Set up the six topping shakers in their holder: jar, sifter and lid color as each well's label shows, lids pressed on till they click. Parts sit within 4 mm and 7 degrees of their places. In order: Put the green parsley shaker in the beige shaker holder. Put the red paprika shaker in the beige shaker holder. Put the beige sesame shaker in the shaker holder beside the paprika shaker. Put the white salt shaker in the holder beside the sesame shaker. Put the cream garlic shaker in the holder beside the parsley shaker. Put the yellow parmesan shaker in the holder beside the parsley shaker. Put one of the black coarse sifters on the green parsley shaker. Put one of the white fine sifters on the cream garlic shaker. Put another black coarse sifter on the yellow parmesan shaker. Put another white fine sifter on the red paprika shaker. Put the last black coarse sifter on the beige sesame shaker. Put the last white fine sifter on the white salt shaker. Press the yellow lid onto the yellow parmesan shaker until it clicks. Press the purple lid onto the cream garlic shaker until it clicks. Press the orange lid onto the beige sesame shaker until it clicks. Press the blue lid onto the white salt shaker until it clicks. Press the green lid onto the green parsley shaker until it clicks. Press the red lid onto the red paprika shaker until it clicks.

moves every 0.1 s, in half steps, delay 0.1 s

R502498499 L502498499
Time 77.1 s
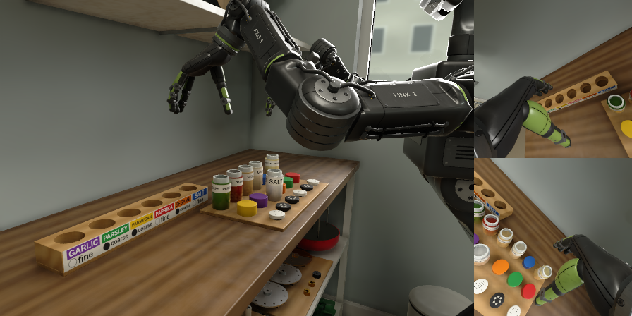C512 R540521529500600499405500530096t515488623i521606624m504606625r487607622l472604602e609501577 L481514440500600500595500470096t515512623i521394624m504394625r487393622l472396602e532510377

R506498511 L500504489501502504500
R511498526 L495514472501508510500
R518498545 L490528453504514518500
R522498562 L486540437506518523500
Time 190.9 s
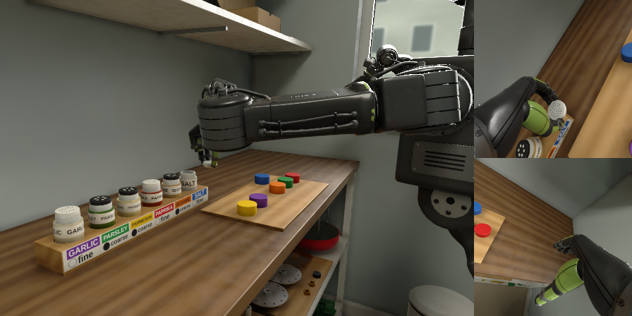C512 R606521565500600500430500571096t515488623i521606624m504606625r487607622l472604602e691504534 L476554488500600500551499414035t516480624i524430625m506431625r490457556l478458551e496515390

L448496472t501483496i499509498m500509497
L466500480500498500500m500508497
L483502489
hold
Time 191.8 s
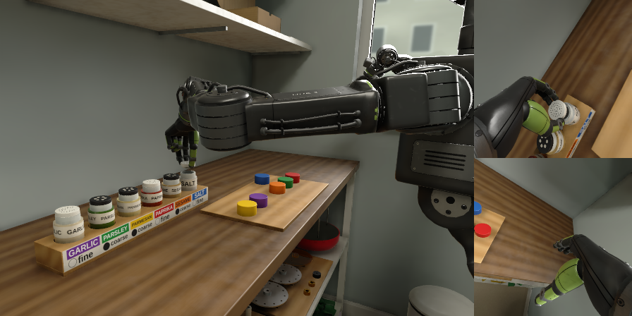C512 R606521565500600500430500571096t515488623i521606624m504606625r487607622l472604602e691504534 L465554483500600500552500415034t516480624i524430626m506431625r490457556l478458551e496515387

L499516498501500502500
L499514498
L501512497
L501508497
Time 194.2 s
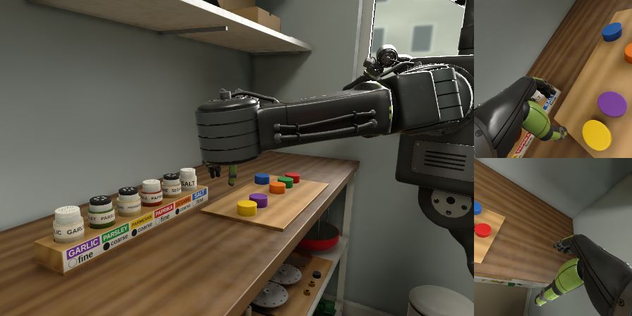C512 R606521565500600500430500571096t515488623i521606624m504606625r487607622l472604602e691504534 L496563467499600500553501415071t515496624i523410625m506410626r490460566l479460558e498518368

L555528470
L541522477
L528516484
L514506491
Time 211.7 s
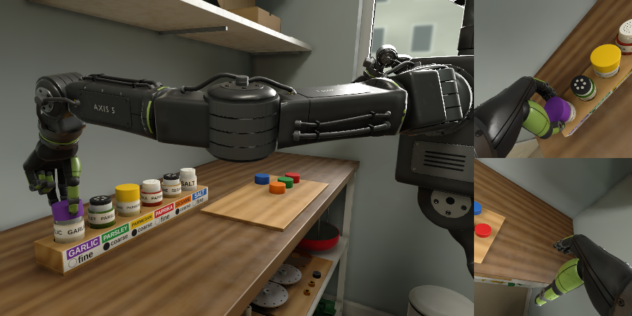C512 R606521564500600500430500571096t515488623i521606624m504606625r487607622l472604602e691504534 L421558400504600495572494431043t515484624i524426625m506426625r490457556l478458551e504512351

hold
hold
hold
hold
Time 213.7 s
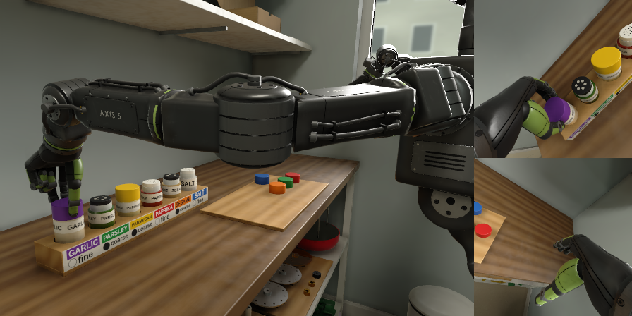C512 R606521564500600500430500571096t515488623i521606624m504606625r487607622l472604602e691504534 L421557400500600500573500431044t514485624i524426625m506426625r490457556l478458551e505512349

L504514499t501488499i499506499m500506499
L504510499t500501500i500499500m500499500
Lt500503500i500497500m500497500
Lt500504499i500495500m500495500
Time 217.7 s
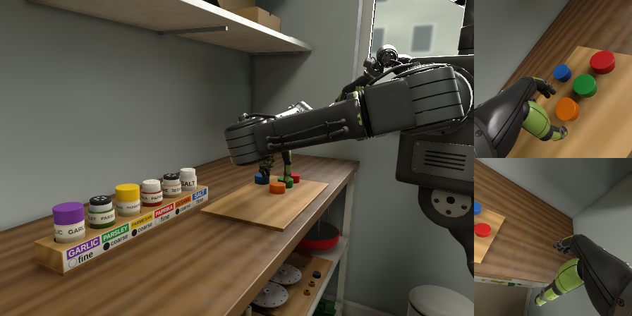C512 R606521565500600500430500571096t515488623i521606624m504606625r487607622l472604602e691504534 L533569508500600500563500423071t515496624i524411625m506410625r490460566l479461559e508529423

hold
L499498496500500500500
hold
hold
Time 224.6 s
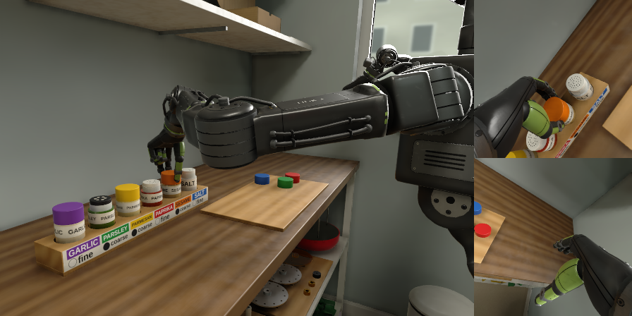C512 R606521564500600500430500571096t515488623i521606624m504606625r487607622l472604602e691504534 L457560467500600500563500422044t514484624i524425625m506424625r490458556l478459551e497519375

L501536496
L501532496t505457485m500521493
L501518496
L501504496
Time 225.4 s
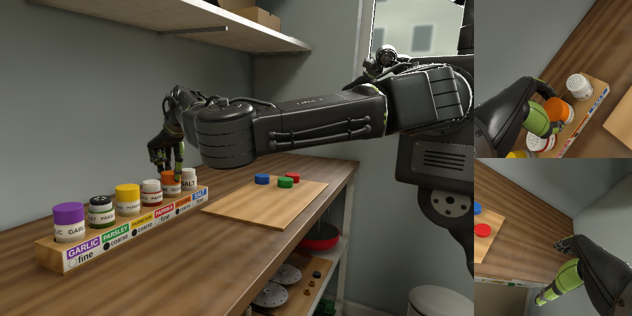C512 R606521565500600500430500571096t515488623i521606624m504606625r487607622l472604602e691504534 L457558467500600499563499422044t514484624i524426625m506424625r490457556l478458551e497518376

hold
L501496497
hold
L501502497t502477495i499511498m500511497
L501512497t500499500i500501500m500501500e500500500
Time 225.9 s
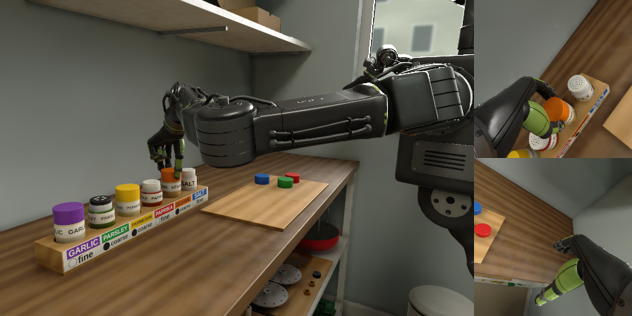C512 R606521565500600500430500571096t515488623i521606624m504606625r487607622l472604602e691504534 L457558467500600499563499422044t514484624i524426625m506424625r490457556l478458551e497518376

L501514497t500502500i500498500m500498500e500500500
L501506497t500504500i500496500m500496500
Lt500510499i500490500m500490500r500501502l500501501
L502498499t501513499i499484500m500484500r500502504l501503503
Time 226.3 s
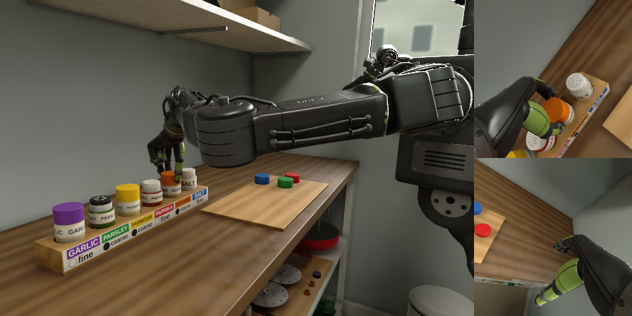C512 R606521564500600500430500571096t515488623i521606624m504606625r487607622l472604602e691504534 L457560466500600499563499422051t514488624i524422625m506421625r490457556l478459551e497518375

L502494499t501508500i499490500m500491500r500501503l501502505
L502488499r500501506
L504476501t500499501i500501500l500500502
L508462506t500498500m500501500r500501505l500499503
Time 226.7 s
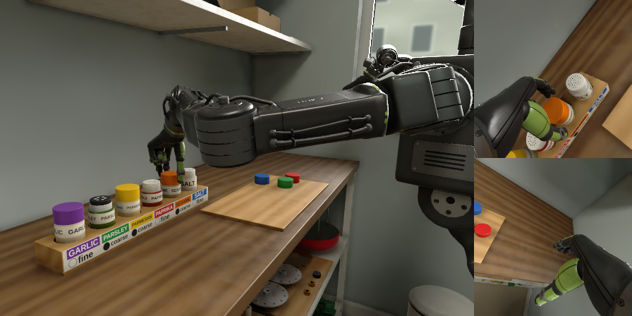C512 R606521565500600500430500571096t515488623i521606624m504606625r487607622l472604602e691504534 L457558467500600499563499422073t515498624i523410625m506410625r490459562l479461556e497518376

L525462523r500500502
L548470547r500500502l500500502
L564488562l500500501
L571504570l500500501e498504556
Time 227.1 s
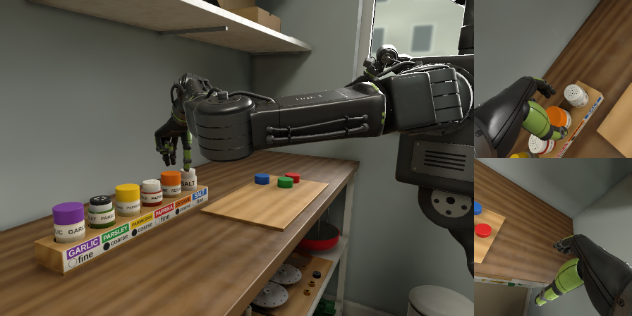C512 R606521564500600500430500571096t515488623i521606624m504606625r487607622l472604602e691504534 L463552472500600499563499422070t515496624i524411625m506410625r490460565l478460558e496517380

L574514572l501500501e500506561
L574520572e504510566
L573524570
L573522570
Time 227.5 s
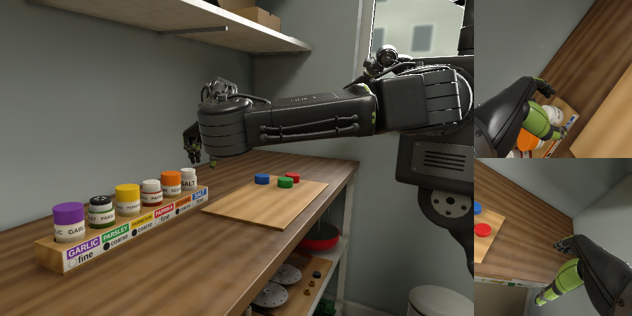C512 R606521565500600500430500571096t515488623i521606624m504606625r487607622l472604602e691504534 L481555491500600499563499422070t515496624i524411625m506410625r490460566l479461559e497519397

L574524572
L574522572
L573522570503500501500
L571522570e531508576
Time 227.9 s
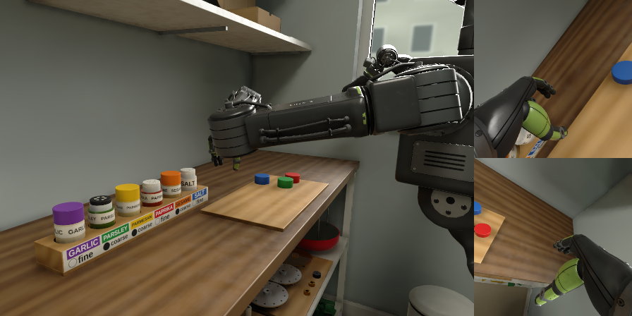C512 R606521565500600500430500571096t515488623i521606624m504606625r487607622l472604602e691504534 L497561507500600499563499422070t515496624i524411625m506410625r490460566l479461559e502523414

L571522570
L571520570
L570522567
L563520558
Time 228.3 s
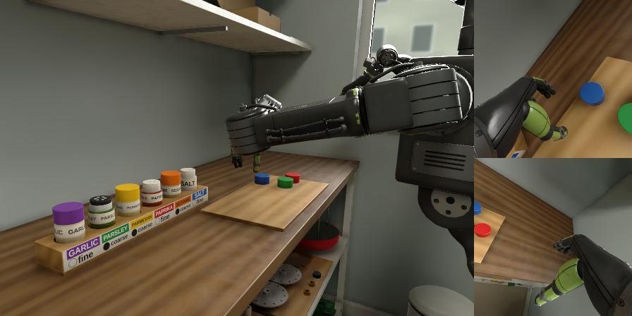C512 R606521565500600500430500571096t515488623i521606624m504606625r487607622l472604602e691504534 L511566522500600500563500422070t515496624i524411625m506410625r490460566l479461559e508524427

L553516547
L537510534
L521504518
L508500506
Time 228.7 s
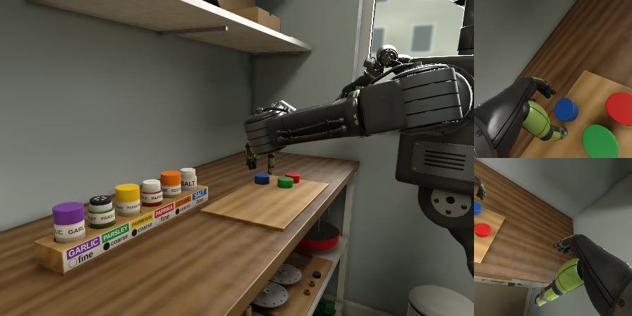C512 R606521565500600500430500571096t515488623i521606624m504606625r487607622l472604602e691504534 L523570533500600500563500422070t515496624i524411625m506410625r490460566l479461559e517526439

hold
hold
hold
hold
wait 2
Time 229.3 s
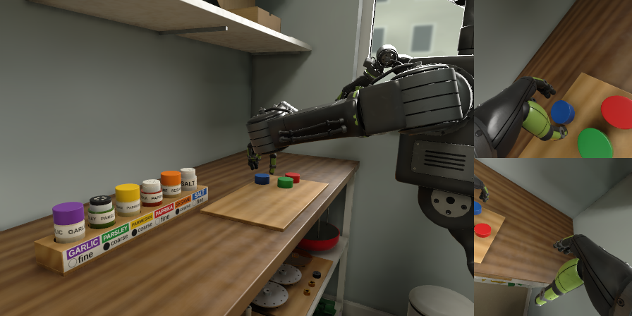C512 R606521565500600500430500571096t515488623i521606624m504606625r487607622l472604602e691504534 L524570534500600500563500422070t515496624i524411625m506410625r490460566l479461559e518526440

L499496496
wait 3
L501512496t500494500i500505500m500505500e501500502
L501524496
L499528496t500494500i500505500m500505500
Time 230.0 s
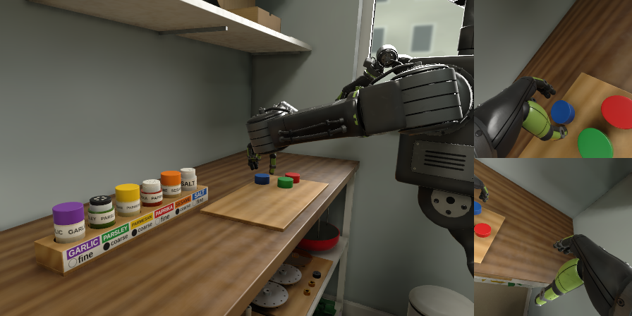C512 R606521565500600500430500571096t515488623i521606624m504606625r487607622l472604602e691504534 L524572534500600500563500422065t515493624i524413625m506413625r490460566l479461559e518527439

L499526496t500495500i500505500m500505500
L501520497t500495500i500505500m500505500
L501512497t500496500i500505500m500505500
Lt500496500i500505500m500505500
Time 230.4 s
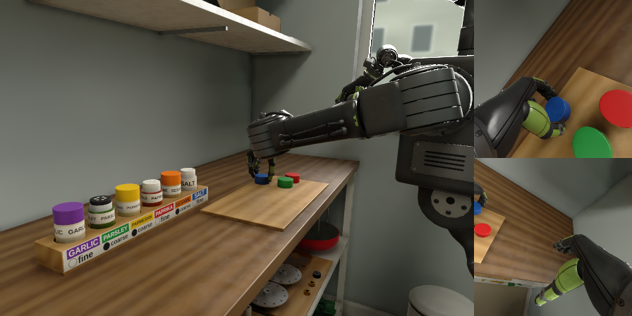C512 R606521565500600500430500571096t515488623i521606624m504606625r487607622l472604602e691504534 L524577534500600500563500422052t515487624i524419625m506419625r490460566l479461559e519529439

L501500496t500496500i500505500m500505500
Lt500501500i500501500m500505500
L499496496t500493500i500503500m500503499
L496478495499500498500t501475495i499511498m500510497r500500497l500500498
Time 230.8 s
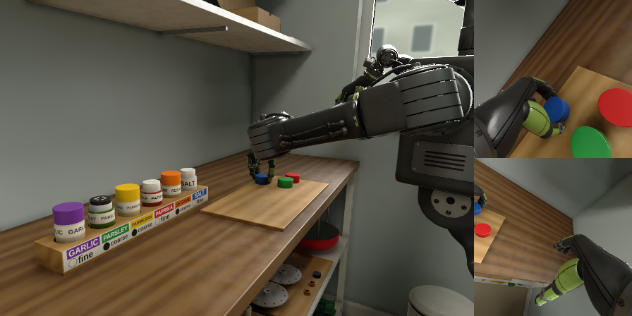C512 R606521565500600500430500571096t515488623i521606624m504606625r487607622l472604602e691504534 L524578534500600500563500422048t515487624i524423625m506423626r490460566l479461559e519529439

L490458489t503460488i498518496m500516494
L469450473499500498500t504459486i498521495m500519493r500500497l501500497
L448448455497500497500t504459485i498523494m499522492r500500497
L433452441494500496500t504460486m499522493r500500497l501499498e456472452
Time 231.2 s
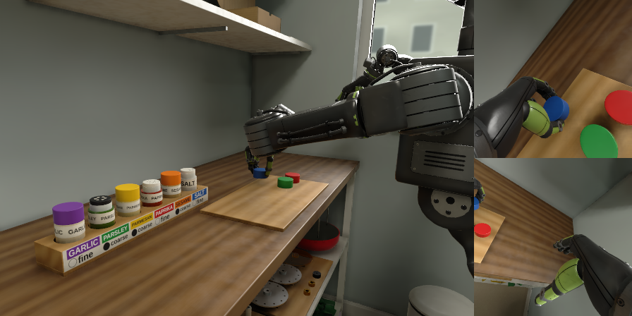C512 R606521565500600500430500571096t515488623i521606624m504606625r487607622l472604602e691504534 L519570530501600499563499422042t515481624i524424625m506424625r490460563l479460557e513525434

L426460435494500496500i498523494r500500497l500500498e456474446
L426466435494500496500r500500497l500500498e462480446
L426468433494500496500
L424468433494500496500t504462487i498520495m500519494r500499497l500499498
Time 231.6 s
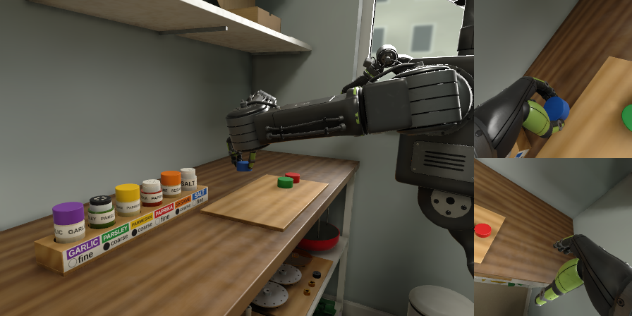C512 R606521565500600500430500571096t515488623i521606624m504606625r487607622l472604602e691504534 L505562518504600495563494422041t515481624i524425625m506425625r490460560l479460554e506521424

L424470433494500496500t503470492i498516497m500515496l500499498
L426472435494500496500t502471492m500514496
L424472433494500496500r500499499l500499499
L424472433494500496500l500499499e484478459
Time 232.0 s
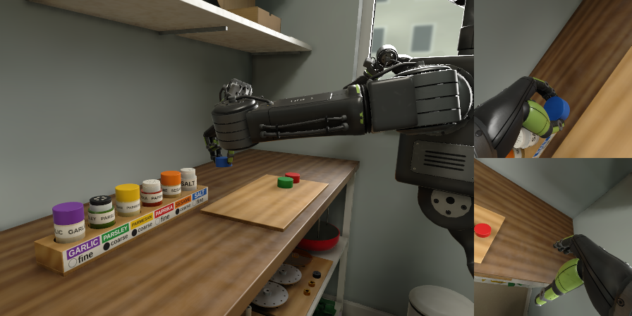C512 R606521565500600500430500571096t515488623i521606624m504606625r487607622l472604602e691504534 L486555502508599490562488423042t515482624i524425625m506425625r490459557l479459552e499518410

L426472435494500496500e486476460
L432478439494500496500r499499499
L441486447
L456494460497500499500
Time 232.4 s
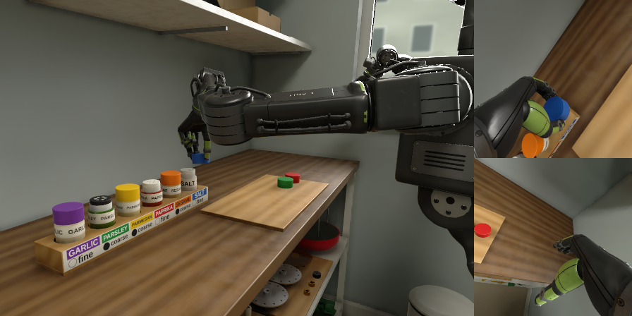C512 R606521565500600500430500571096t515488623i521606624m504606625r487607622l472604602e691504534 L471551488511598486562482423042t515482624i524425625m506425625r490458556l478458551e497514401

L472504474497500499500
L487506488
hold
hold
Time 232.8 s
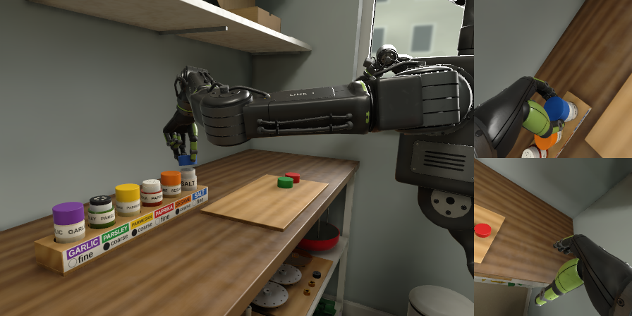C512 R606521565500600500430500571096t515488623i521606624m504606625r487607622l472604602e691504534 L465551484512598485562481424042t515482624i524425625m506425625r490458556l478458551e496514400

hold
hold
L499506496
L499514496
L499520496
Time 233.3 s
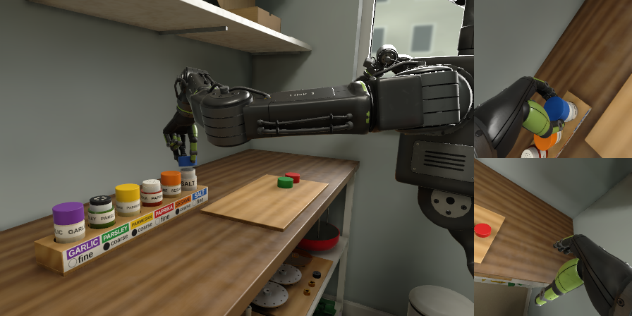C512 R606521565500600500430500571096t515488623i521606624m504606625r487607622l472604602e691504534 L465553483512598485562481424042t515482624i524425625m506425625r490458556l478458551e496515400

L501520497
L502514495
L504506492
L504504492506500504500
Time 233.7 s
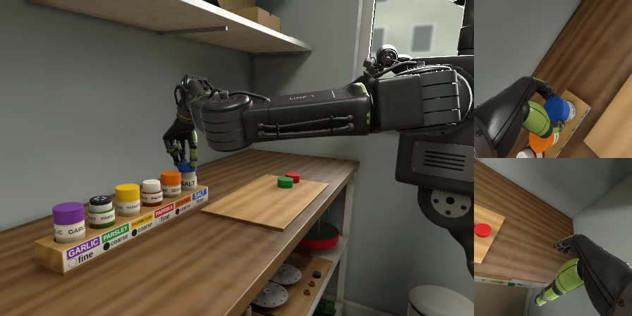C512 R606521565500600500430500571096t515488623i521606624m504606625r487607622l472604602e691504534 L465556483512598485562481424044t515483624i524424626m506424625r490458556l478458551e497516399

L504508494512500509500
L504508492517500513500
L504502492521500518500
L504498492515500514500
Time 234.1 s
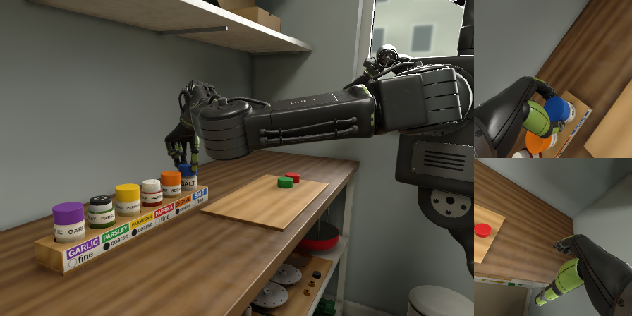C512 R606521565500600500430500571096t515488623i521606624m504606625r487607622l472604602e691504534 L466558482502600497563497422044t515483624i524424626m506424625r490458556l478458551e496520390

hold
L500498500502500499500
hold
L501498497
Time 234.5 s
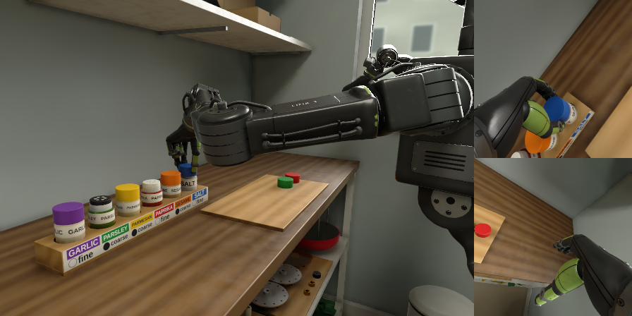C512 R606521565500600500430500571096t515488623i521606624m504606625r487607622l472604602e691504534 L466558482500600500563500422044t515484624i524424626m506424625r490458556l478458551e496521388

L501504497
L501516497
L501524497
L501530497t503468492i498516497r500499500
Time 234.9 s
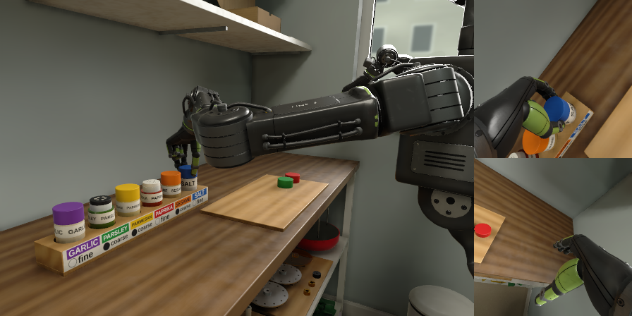C512 R606521564500600500430500571096t515488623i521606624m504606625r487607622l472604602e691504534 L466560483500600501563501422044t515484624i524424626m506424625r490458556l478458551e497522388

L501534496t504464490i498518496m499517495
Lt504460487i498520495m499519494
L501524496t504457485i498522494m500521493e499498498
L501510496m500521493
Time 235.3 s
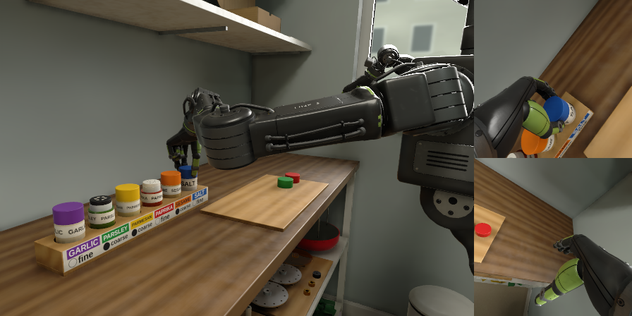C512 R607521564500600500430500571096t515488623i521606624m504606625r487607622l472604602e691504534 L466560483499600501563501422044t515484624i524424625m506425625r490457556l478458551e497522388

L501496496
L501484496
L501480497
L503482497
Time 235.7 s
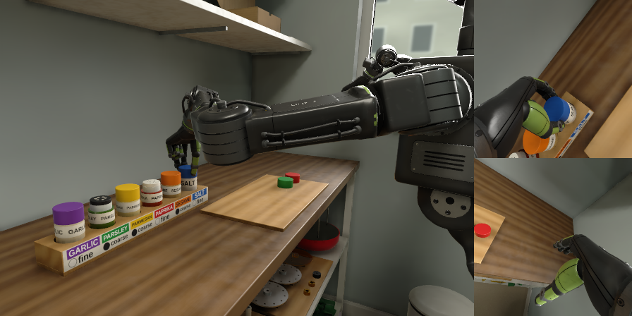C512 R606521565500600500430500571096t515488623i521606624m504606625r487607622l472604602e691504534 L466558483500600500563500422044t515484624i524425625m506425625r490457556l478458551e496520388

hold
hold
L499496498
L499498498t503464489i498518496m500517494
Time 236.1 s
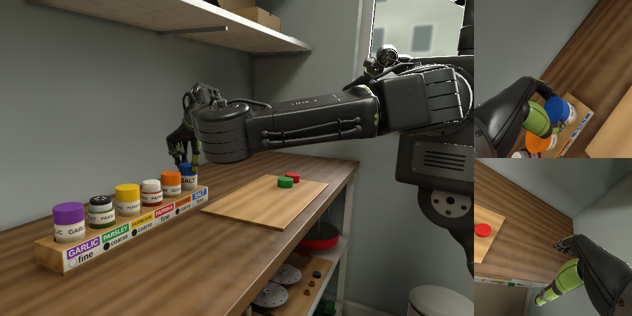C512 R606521565500600500430500571096t515488623i521606624m504606625r487607622l472604602e691504534 L466557482500600500563500422044t515484624i524425625m506425625r490457556l478458551e496520388

L501504497t501486498i499507499m500507498
L501514497t500501500i500499500m500499500
L501510497t500503500i500497500m500497500
L501502497t500504500i500495500m500495500
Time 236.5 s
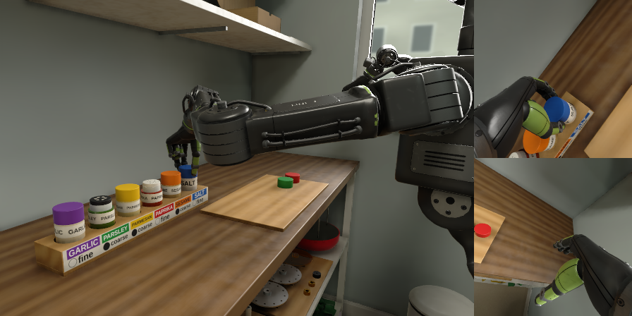C512 R606521565500600500430500571096t515488623i521606624m504606625r487607622l472604602e691504534 L466560482500600500563500422049t515486624i524422625m506422625r490457556l478458551e496521388

L501498497t500514499i500485500m500485500r500500503l500500502
L501496497t500511500r500502506l500501504
L501492497t500506500i500494500m500493500r500501504
L501486497r500503504l501502505
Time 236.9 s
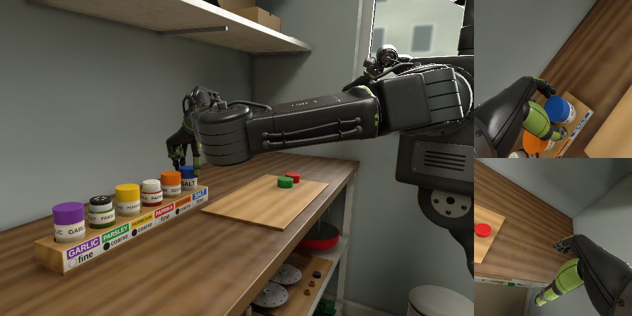C512 R606521565500600500430500571096t515488623i521606624m504606625r487607622l472604602e691504534 L466559482500600500563500422074t515498624i524409626m506409625r490458561l478459554e496520388

L504474501m500502500r500502504
L515462505t500499500l500500502
L538464518l500500502
L562476531r500499502
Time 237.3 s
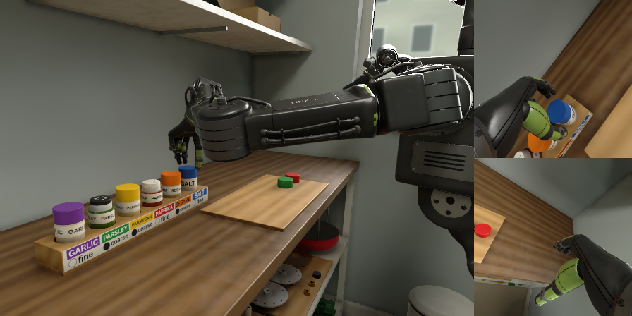C512 R606521564500600500430500571096t515488623i521606624m504606625r487607622l472604602e691504534 L470553484500600500563500422071t515496624i524411626m506411625r490460565l478460558e496518390

L577492539
L585508544
L587518544e508510546
L585522542e510506552
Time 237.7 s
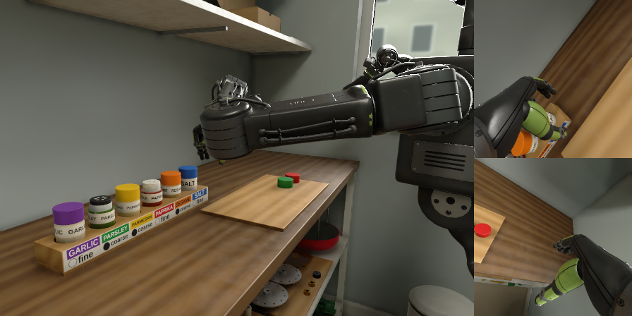C512 R606521565500600500430500571096t515488623i521606624m504606625r487607622l472604602e691504534 L486553493500600500563500422071t515496624i524411626m506411625r490460566l478460559e497520397

L585522542
L585522544
L585524542
L585524542
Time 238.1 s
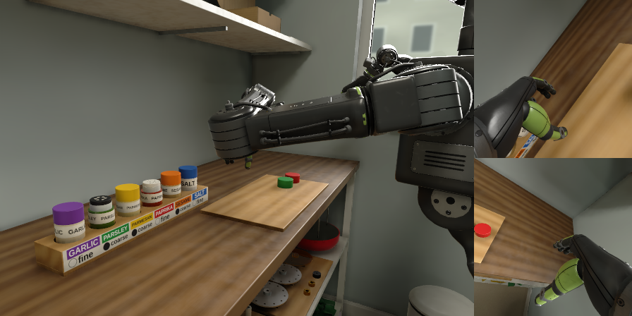C512 R606521565500600500430500571096t515488623i521606624m504606625r487607622l472604602e691504534 L507559505500600500563500422071t515496624i524411626m506411625r490460566l478460559e501523412

L583524543
L583522543
L584522540e537510563
L584524540e541510564
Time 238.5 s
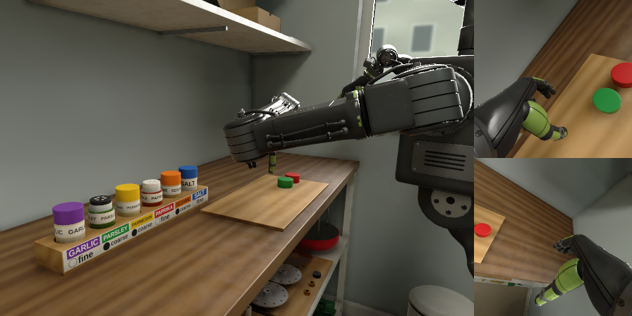C512 R606521565500600500430500571096t515488623i521606624m504606625r487607622l472604602e691504534 L523564514500600500563500422071t515496624i524411626m506411625r490460566l478460559e506527422

L575520537e541510558
L566518532
L551512525
L535508515
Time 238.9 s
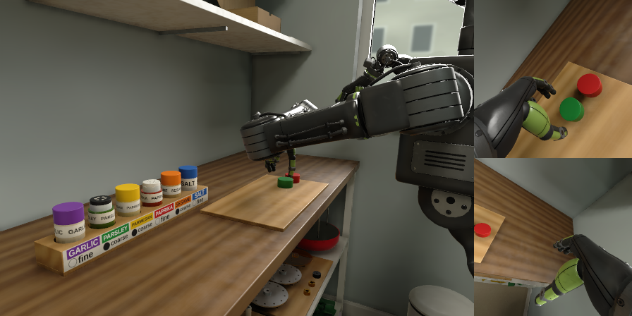C512 R606521565500600500430500571096t515488623i521606624m504606625r487607622l472604602e691504534 L540569523500600500563500422071t515496624i524411626m506411625r490460566l478460559e516529436

L517502507
hold
hold
hold
hold
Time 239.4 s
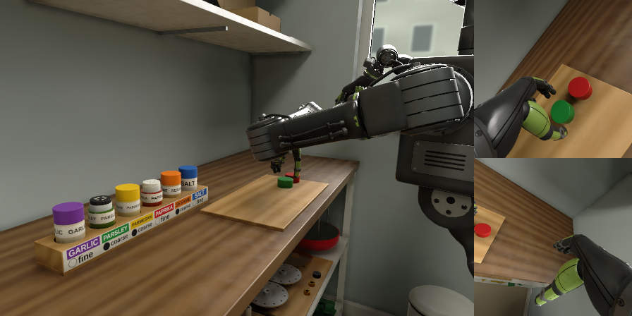C512 R606521565500600500430500571096t515488623i521606624m504606625r487607622l472604602e691504534 L543570524500600500563500422071t515496624i524411626m506411625r490460566l478460559e518530438

L499510496t500495500i500504500m500505500
L499524496
L499530496t500495500i500504500m500505500
L499526496t500496500i500504500m500505500
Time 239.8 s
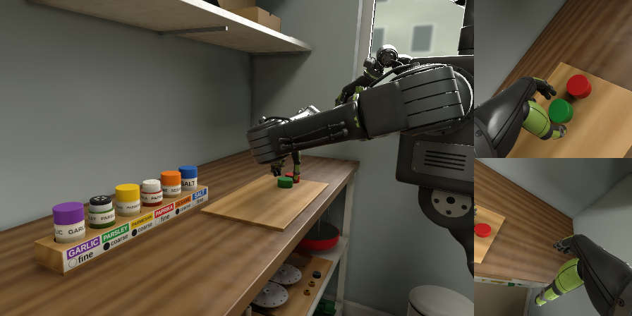C512 R606521565500600500430500571096t515488623i521606624m504606625r487607622l472604602e691504534 L542574524500600500563500422062t515492624i524414626m506415625r490460566l478460559e518532437

L499520496t500496500i500504500m500505500
L501512497t500496500i500504500m500505500
L501506497t500496500i500505500m500505500
Lt500496500i500505500m500505500
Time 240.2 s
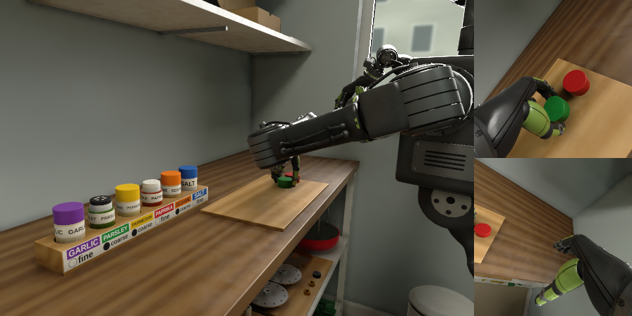C512 R606521565500600500430500571096t515488623i521606624m504606625r487607622l472604602e691504534 L542578524500600500563500422051t515487624i524420626m506422626r490460566l478460559e519534437

Lt500496500i500505500m500505500
L499494496t500501500i500506500m500500499
L495478493i500506500
L489460487t501491499i499504499m500505499r500500499e486476496
